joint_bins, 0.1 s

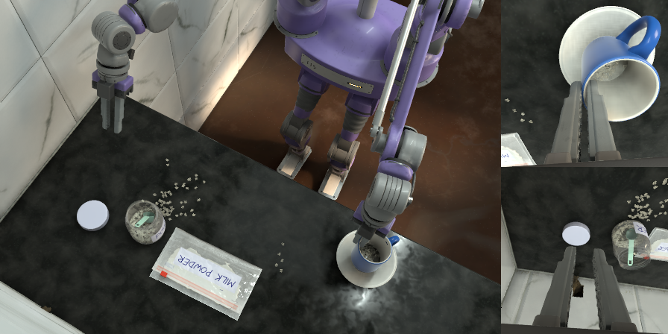R joints 20 26 94 15 63 -31, 634 -354 217, 43 6 -90, -13 99 0, 19. L joints 10 27 110 2 80 -13, 562 271 105, 10 0 -99, 5 100 0, 5. Torso joints 329. Camera 1043 224 1346, -38 -20 -90, -49 87 1

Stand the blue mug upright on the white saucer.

128 128 128 128 128 128 61 128 129 130 128 128 128 0 128
